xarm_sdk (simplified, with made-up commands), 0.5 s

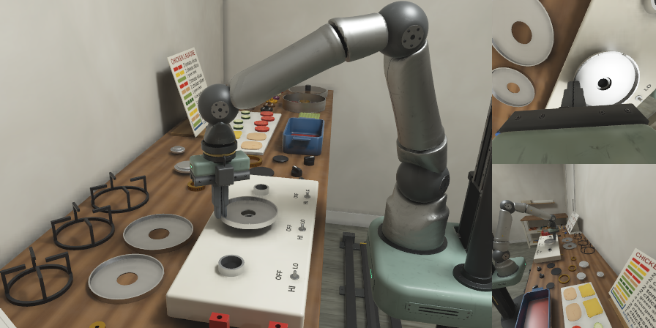R 473 237 97, 0 0 -100, -86 -50 0, 1. Base. Camera 277 986 518, 17 -91 -38, -98 -19 1
arm.set_servo_cartesian([473.0, 236.7, 97.2, 179.9, -0.1, -59.9])
arm.set_gripper_position(5)
base.move(0.0, 0.0, 0.0)

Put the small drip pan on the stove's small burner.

arm.set_servo_cartesian([470.9, 238.3, 83.8, 179.8, -0.1, -59.9])
arm.set_gripper_position(1)
base.move(0.0, -0.1, 0.0)
